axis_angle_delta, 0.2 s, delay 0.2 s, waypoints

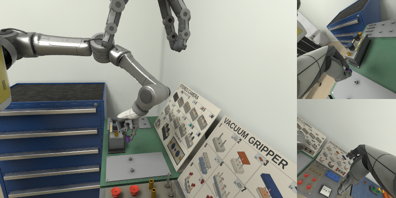R 569 -337 498, 0 0 -100, 100 0 0, 104, tips 9 -10 133, 25 112 135, 7 113 135, -11 113 131. L 576 24 100, 2 0 -100, 82 -58 1, 2, tips 16 -37 134, 18 -63 136, 7 -48 68, -11 -47 60. Base. Camera 516 -672 509, 19 93 -32, 98 -19 4

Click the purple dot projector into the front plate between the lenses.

right position: 0.0 0.0 0.0; rotation: -0.92 -0.37 -0.09 0.1
left position: -1.8 4.4 2.4; rotation: -0.02 0.12 0.99 9.6; gripper: 0.0; thumb: 0.3 -2.0 -0.7; index: 0.3 2.0 -0.8; ring: 0.0 0.0 0.0
base: 0.0 0.0 0.0
